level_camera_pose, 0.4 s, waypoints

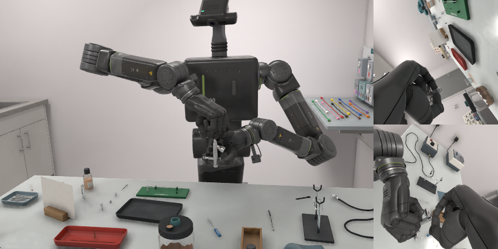R 69 281 932, 6 100 -2, 91 -6 -41, 0, tips 17 39 106, 19 52 108, 7 44 70, -10 41 62, -21 40 56. L 63 351 930, -37 24 -90, 92 0 -38, 0, tips 18 -35 106, 19 -55 108, 7 -45 63, -10 -43 56, -22 -42 51. Base. Camera 502, -1 24 97, 100 4 0
R517570483506600498591494459000t500500500i500500500m500500500r500500500l500500500 L516588482463524410592500462000t500500500i500500500m500500500r500500500l500500500 B500500500

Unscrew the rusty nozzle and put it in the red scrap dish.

R517570483505600496566494425000t501502499i501498499m500500501r500499501 Lt503480488i505520482r500501501l501500500
